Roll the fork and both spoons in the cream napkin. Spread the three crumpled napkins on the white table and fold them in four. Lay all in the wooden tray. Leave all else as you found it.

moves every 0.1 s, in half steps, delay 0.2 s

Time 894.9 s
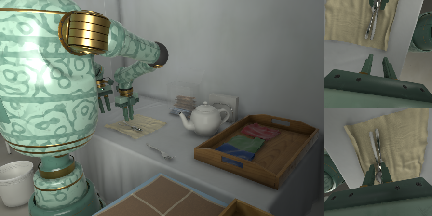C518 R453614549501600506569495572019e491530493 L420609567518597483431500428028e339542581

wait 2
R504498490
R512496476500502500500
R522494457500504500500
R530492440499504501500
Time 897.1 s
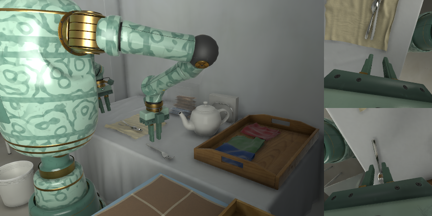C518 R487614487498600503581500559022e525523436 L420609567518597483431500428028e339542581

R500500500
hold
hold
R501504499
R501508499
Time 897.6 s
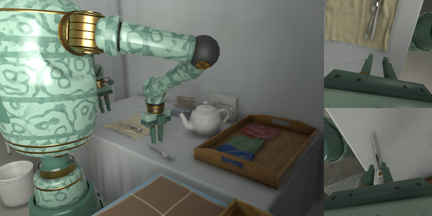C518 R488615485499600502581500558022e525523434 L420609567518597483431500428028e339542581

R503516497
R501520496500502500497
R501522496
R500520497
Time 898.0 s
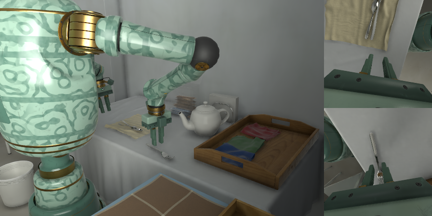C518 R489617485499600502582500558022e525524434 L420609567518597483431500428028e339542581

R501520499
R500518500e499506507
R500514500
R500510500
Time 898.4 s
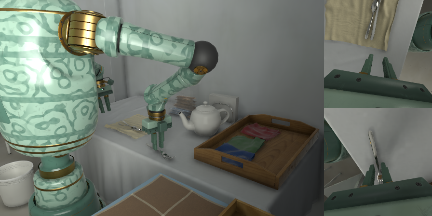C518 R489622484499600502582500557019e524527434 L420609567518597483431500428028e339542581

R499506499
hold
hold
hold
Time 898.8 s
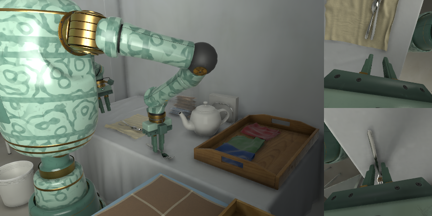C518 R489624484499600502582500557019e524528436 L420609567518597483431500428028e339542581

R499498499501500501496
hold
hold
R500500500
R500500500499500499497
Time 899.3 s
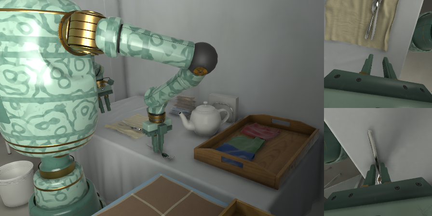C518 R489624484498600503582500557015e524528435 L420609567518597483431500428028e339542581

hold
R501500499500500500500
hold
R500498500500500500497
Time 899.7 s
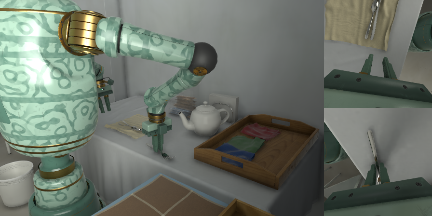C518 R489624484499600502582500557012e524528436 L420609567518597483431500428028e339542581

hold
R499500499500500500497
R499500499
hold
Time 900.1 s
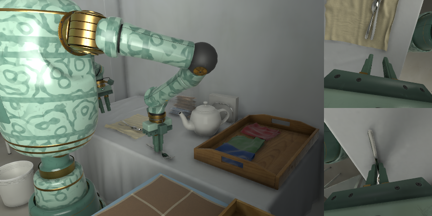C518 R489624484499600502582500557007e524528435 L420609567518597483431500428028e339542581

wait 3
R500492500
R499482501
R497472503
R499466504
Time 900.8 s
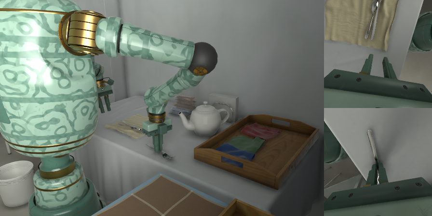C518 R489623484498600502582500557007e524527435 L420609567518597483431500428028e339542581

R499466504
R496472507
R492484511
R488492521500498500500
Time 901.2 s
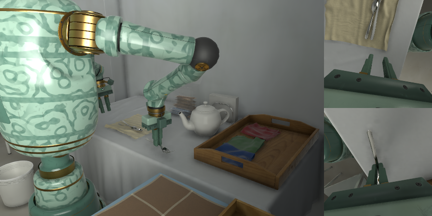C518 R489617485499600503582500557007e525524434 L420609567518597483431500428028e339542581

R481494534
R474494547500496500500
R467494560499494499500
R463494567499494499500
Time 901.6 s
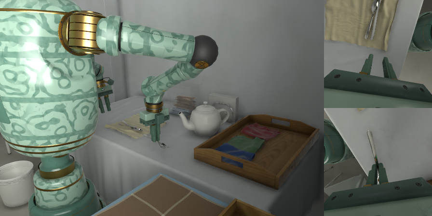C518 R486615490498600503581500558007e525523440 L420609567518597483431500428028e339542581

R458494576500494500500
R454496580500494500500
R450496585499494499500
R451496586499492499500
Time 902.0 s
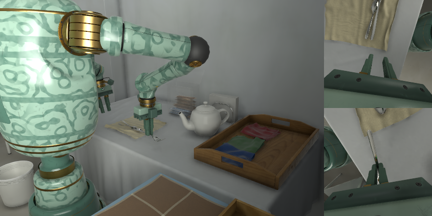C518 R479614504499600502579500562007e521525456 L420609567518597483431500428028e339542581

R451496586501492499500
R452496584501494499500
R454496580501494499500
R455496576500494500500
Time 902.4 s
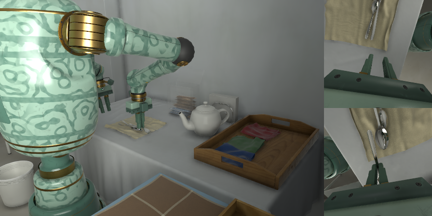C518 R468613523500600500575500566007e511526474 L420609567517597483431500428028e339542581

R460498567499494499500
R466498559
R473498546501496499500
R478498534
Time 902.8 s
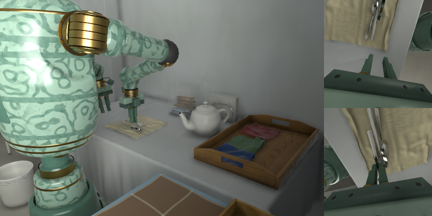C518 R459613539500600499572500569007e498528488 L420609567517597483431500428028e339542581

R485504524501500499500
R489510517500500497500
R490516513
R490518510
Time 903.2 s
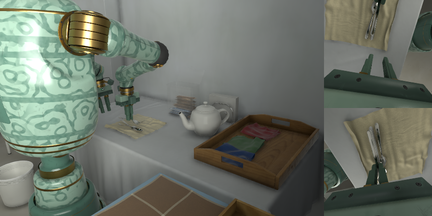C518 R454613547501600499571500570007e490530493 L420609567518597483431500428028e339542581

R493518507499500499500
R494514506
hold
R500500500
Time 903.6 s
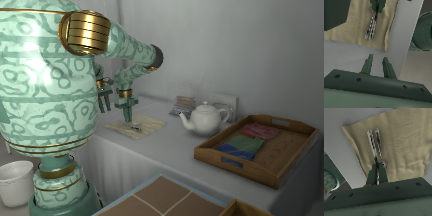C518 R452617550502600498571500570007e486533495 L420609567518597483431500428028e339542581

hold
hold
R494500494501502501500e504494498
R490500487503504503500e508492497
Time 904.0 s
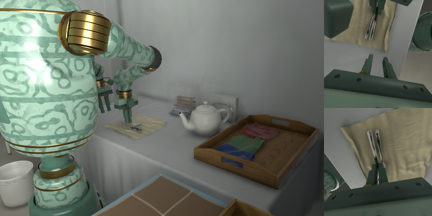C518 R452618550503600498571500570007e485534495 L420609567518597483431500428028e339542581

R485500481504504504500
R483500478506504506500
R484502482504504504500
R487502485503504503500
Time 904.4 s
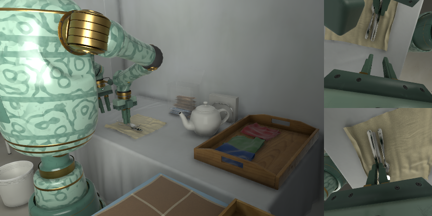C518 R450618548501600500573500569007e486533494 L420609567518597483431500428028e339542581

R491506492
R497508497
R500512500
R500512500
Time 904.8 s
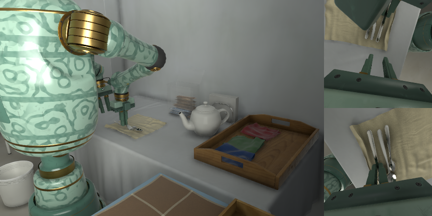C518 R447619545499600503574499567007e488533493 L420609567518597483431500428028e339542581

R499512499
R500510500
R501506501
R501504501
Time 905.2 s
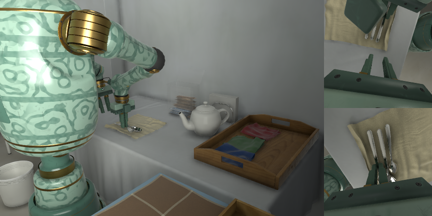C518 R447622545498600502574500567007e487535493 L420609567518597483431500428028e339542581

R503502503
R506502506
R506502506
hold
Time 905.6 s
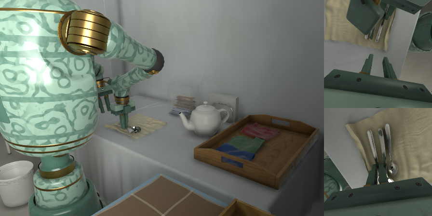C518 R447623546499600502574500567007e487536493 L420609567518597483431500428028e339542581

R501500501
hold
hold
hold
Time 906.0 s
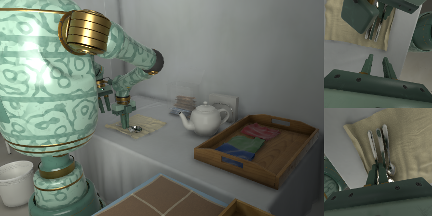C518 R448623546499600502574500567007e486536493 L420609567518597483431500428028e339542581

hold
R499500499500500500503
hold
R500500500501500501503
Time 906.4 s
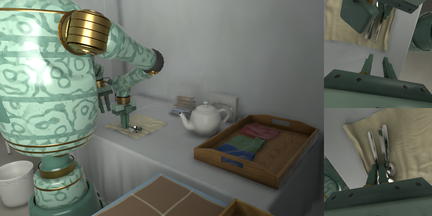C518 R448623546499600502574500567007e486536493 L420609567518597483431500428028e339542581

hold
R500498497500500500503
R499498499
hold
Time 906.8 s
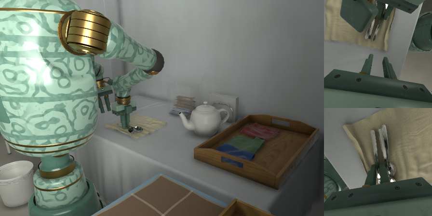C518 R449623547498600503574500567011e487536493 L420609567518597483431500428028e339542581

R500500500
R501498499
R500490497
R499478499
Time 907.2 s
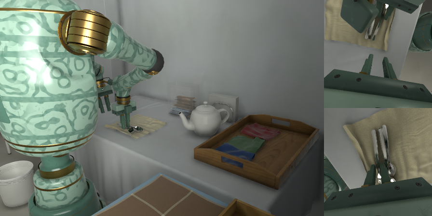C518 R448623546498600502574500567014e487536493 L420609567518597483431500428028e339542581

R500468497
R501462499500500500503
R500466497
R500474497
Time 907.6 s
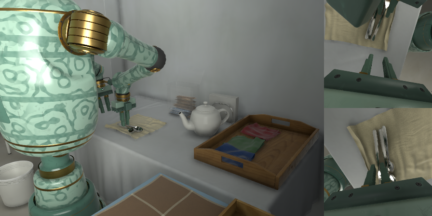C518 R449618546498600503574499567014e488534493 L420609567518597483431500428028e339542581

hold
hold
hold
R500498500
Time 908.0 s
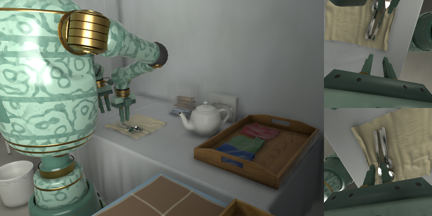C518 R449614546498600503574500567017e491530493 L420609567518597483431500428028e339542581

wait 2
R500500497
R503498491
R508498483500498500504
R516496471500496500500
R522496460501496501500
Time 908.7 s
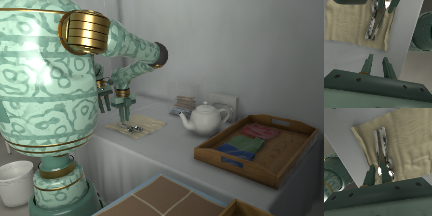C518 R449614545498600503574500567017e491530492 L420609567518597483431500428028e339542581

R527496451501496501500
R530496446499496501504
R530494443499496501500
R530494446501494501503
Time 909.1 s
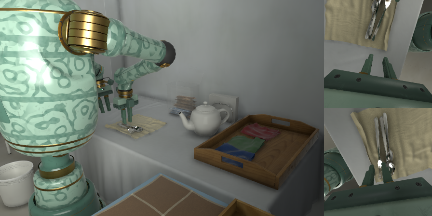C518 R453613537498600504572499569021e499529487 L420609567518597483431500428028e339542581

R527494448
R524496454499496501500e530486468
R518496467499496501500
R511496480
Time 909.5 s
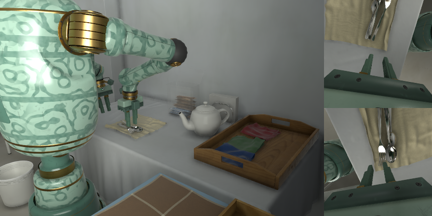C518 R459612526496600504570499571028e508527478 L420609567518597483431500428028e339542581

R505498489
R501500496500500500503
hold
hold
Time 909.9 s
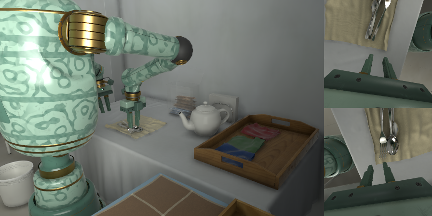C518 R462611521496600504569500573028e511525474 L420609567518597483431500428028e339542581

hold
R499500499500500500503
hold
hold
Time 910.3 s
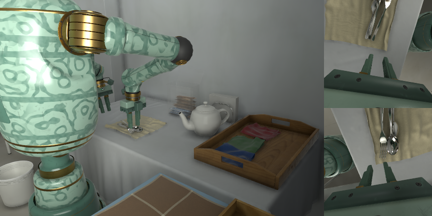C518 R462612521496600504569500573031e511525474 L420609567518597483431500428028e339542581

hold
R497500506501500499497
R492500514504502496500
R484500526507504493500
R478502534510506490497
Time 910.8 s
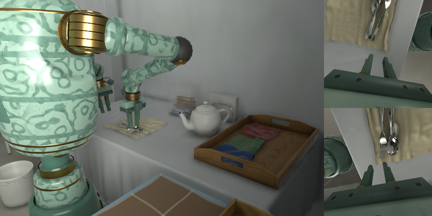C518 R462612522496600505569499572028e511525474 L420609567518597483431500428028e339542581

R471504542511508488500
R468506547512508487496
R467506552512508487500
R466506553514508486500
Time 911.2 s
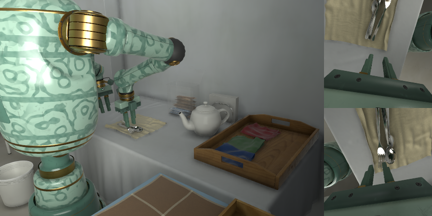C518 R457613529504599511572489569021e505527481 L420609567518597483431500428028e339542581

R469506550514508488500
R474506544513506490496
R480508536510504493500
R484510526507504496500
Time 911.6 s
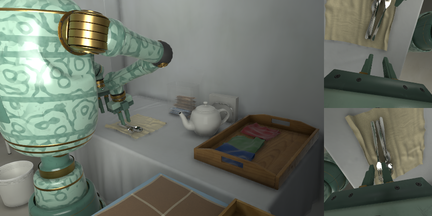C518 R450614541514597520574476563017e495529490 L420609567518597483431500428028e339542581

R492514517
R497516511501500499500
R499518507
R499516504
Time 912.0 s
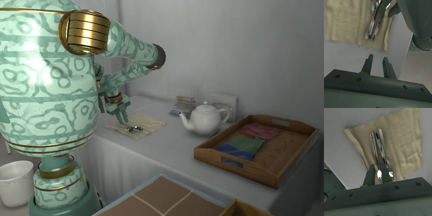C518 R448617546518596523575472560017e488532493 L420609567518597483431500428028e339542581

hold
R500502500
hold
hold
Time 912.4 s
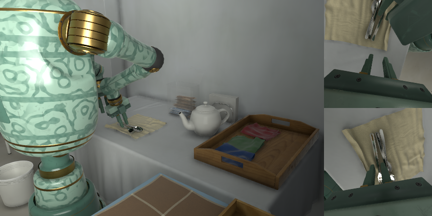C518 R447620547518596523574471560017e487534494 L420609567518597483431500428028e339542581

R500502500
R501508501
R501512501
R501514501
R503512503
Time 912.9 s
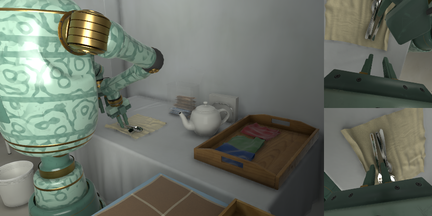C518 R448621547518596523575471560017e486535494 L420609567518597483431500428028e339542581

R500510503
hold
R500500500
hold
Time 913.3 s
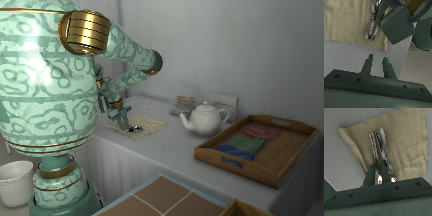C518 R448624548518596523574471560017e485537493 L420609567518597483431500428028e339542581

hold
hold
R500500500500500500497
hold
hold
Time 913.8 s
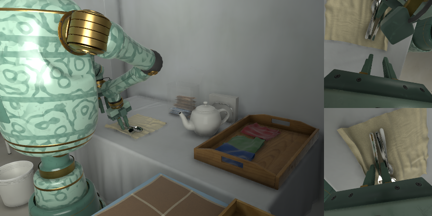C518 R448624548518596523574471560016e485537493 L420609567518597483431500428028e339542581

R499498499
R499498499500500500497
hold
R500500500500500500497
hold
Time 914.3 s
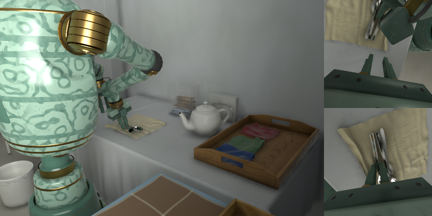C518 R448624548518596523574471560011e485537493 L420609567518597483431500428028e339542581

R499500499500500500497
hold
hold
R501500499
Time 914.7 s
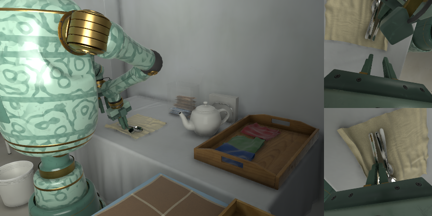C518 R448624548518596523575471560007e485537493 L420609567518597483431500428028e339542581

hold
hold
hold
hold
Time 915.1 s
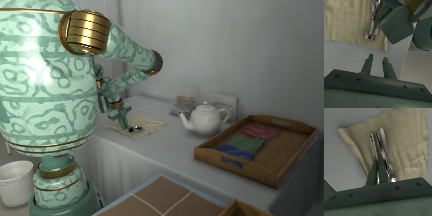C518 R448624548518596523575471560007e485537493 L420609567518597483431500428028e339542581

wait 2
R500494500499500501500
R499488499497498503500
R499480499496498504500
R499476499494498506500
